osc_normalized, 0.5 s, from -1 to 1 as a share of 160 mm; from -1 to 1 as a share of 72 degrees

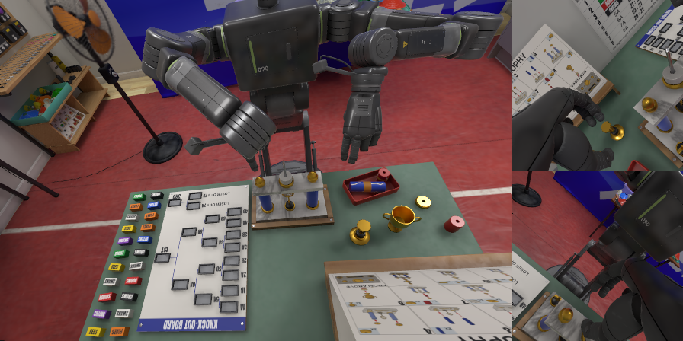R 451 -71 1176, 0 -1 -100, -99 -13 0, 40, tips 15 19 124, 23 74 125, 6 74 125, -10 40 66, -21 39 60. L 434 167 1152, 0 0 -100, -96 27 0, 40, tips 15 -20 124, 24 -74 125, 6 -75 125, -10 -40 66, -22 -39 59. Base. Camera 831 22 1641, -59 -15 -80, 0 98 -18

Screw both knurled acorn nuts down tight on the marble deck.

[0.007, -0.017, -0.379, 0.006, 0.002, 0.023, 0.16, 0.000, 0.000, 0.000, 0.000, 0.000, 0.000, 0.000, 0.000, 0.000, 0.000, 0.000, 0.000, 0.000, 0.000, 0.000, 0.080, -0.443, -0.220, -0.003, 0.003, 0.493, 0.17, 0.000, 0.000, 0.000, 0.000, 0.000, 0.000, 0.000, 0.000, 0.000, 0.000, 0.000, 0.000, 0.000, 0.000, 0.000, 0.000, 0.000, 0.000]
